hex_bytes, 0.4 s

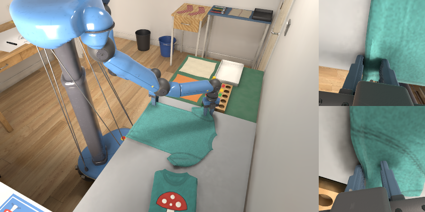R 319 943 948, 0 100 0, -99 0 -16, 31. L -23 943 1055, 0 100 0, -41 0 -91, 31. Base. Camera 958, 0 68 73, 100 -1 0

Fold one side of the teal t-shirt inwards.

7FD84D80A800800800CF27FD84C7FF81B7FA800CED800800800
